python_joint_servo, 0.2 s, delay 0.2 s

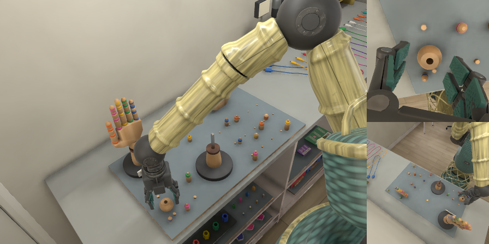R joints 148 -3 46 113 -29 -46 -93, 539 154 73, -1 0 -100, -39 -92 0, 66. Torso joints 427. Camera 26 308 892, 64 -33 -69, -54 -83 -11
arm.servo_j([2.579, -0.057, 0.809, 1.975, -0.511, -0.796, -1.620])
arm.gripper.move(0.066)
torso.move(0.427)

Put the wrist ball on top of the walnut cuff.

arm.servo_j([2.571, -0.063, 0.799, 1.989, -0.518, -0.769, -1.612])
